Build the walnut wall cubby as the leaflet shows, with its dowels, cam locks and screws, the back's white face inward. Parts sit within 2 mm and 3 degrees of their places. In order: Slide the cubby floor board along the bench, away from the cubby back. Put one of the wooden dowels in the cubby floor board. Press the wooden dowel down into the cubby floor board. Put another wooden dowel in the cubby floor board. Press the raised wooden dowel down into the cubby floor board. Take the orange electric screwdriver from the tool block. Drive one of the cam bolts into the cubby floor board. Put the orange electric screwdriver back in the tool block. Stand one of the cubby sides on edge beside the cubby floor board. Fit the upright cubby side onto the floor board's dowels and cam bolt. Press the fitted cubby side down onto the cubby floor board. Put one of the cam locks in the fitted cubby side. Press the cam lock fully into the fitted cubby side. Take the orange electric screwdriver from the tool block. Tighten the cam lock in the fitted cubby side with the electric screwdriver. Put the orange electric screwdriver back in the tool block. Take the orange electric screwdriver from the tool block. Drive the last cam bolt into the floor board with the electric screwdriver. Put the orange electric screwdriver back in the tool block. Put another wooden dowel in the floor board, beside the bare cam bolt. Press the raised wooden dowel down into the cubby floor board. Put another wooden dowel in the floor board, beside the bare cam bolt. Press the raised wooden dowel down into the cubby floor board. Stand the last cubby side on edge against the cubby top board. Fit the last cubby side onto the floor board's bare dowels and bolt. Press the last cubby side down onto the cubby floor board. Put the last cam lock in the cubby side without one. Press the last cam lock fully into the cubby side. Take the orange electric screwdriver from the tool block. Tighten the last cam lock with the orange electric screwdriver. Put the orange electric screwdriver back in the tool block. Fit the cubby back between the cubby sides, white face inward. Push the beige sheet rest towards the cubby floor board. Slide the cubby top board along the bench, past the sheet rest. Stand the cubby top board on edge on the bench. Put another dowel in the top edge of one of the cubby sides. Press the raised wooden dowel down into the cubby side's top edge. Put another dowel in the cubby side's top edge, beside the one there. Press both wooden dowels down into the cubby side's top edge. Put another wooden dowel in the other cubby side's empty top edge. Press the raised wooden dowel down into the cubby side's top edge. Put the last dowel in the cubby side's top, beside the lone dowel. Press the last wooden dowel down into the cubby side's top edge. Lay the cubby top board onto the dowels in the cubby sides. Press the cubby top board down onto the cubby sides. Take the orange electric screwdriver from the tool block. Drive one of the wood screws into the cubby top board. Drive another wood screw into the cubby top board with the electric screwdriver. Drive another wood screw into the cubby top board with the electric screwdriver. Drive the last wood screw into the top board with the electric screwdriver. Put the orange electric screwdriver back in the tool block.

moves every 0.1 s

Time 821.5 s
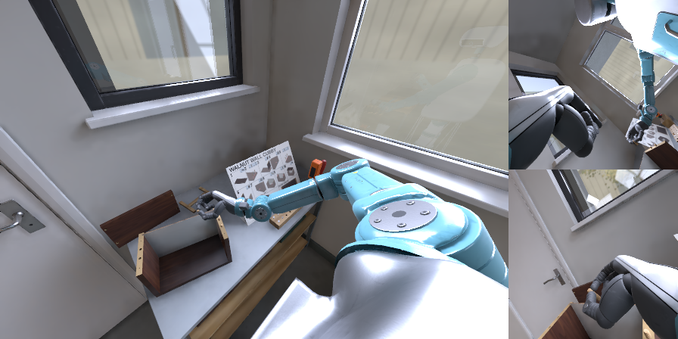C537 R450614343414525456452483586000t518536606i519554608m507544564e566573338 L416575257539551577465585461000t521456580i517452624m506456574e425609169 E456537

R478498490487510507500
R477497490487510507500
R473499488488511507500
R468501485488510507500
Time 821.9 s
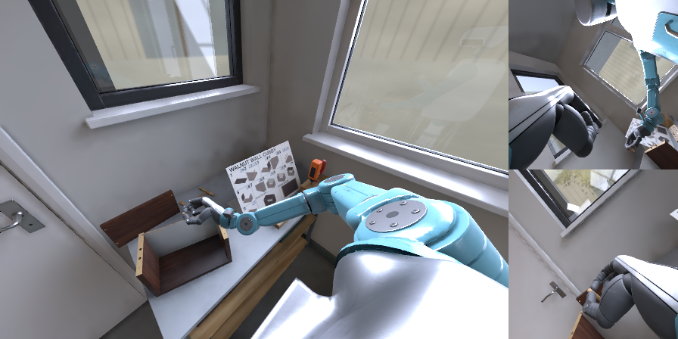C537 R441613339407511465464493593000t518536606i519554608m507544564e559583335 L416575257538551577465585461000t521456580i517452624m506456574e425609169 E456537

R463505482491508506500
R460508481494506504500
R459510480497503502500
R460511480e459515487
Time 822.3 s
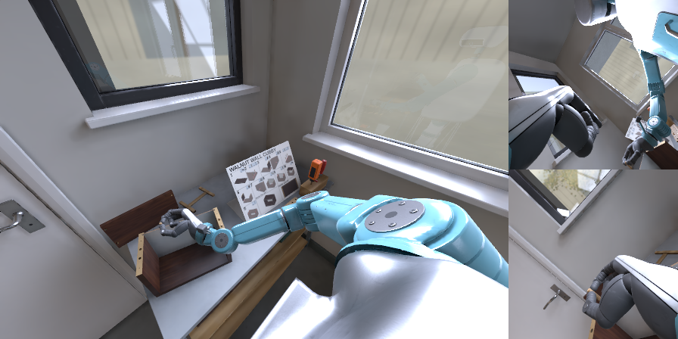C537 R422616330404501472472501596000t518536606i519554608m507544564e543593329 L416575257538551577465585461000t521456580i517452624m506456574e425609169 E456537

R460512481e459511486
R462512482e460510484
R469513484
R477512489
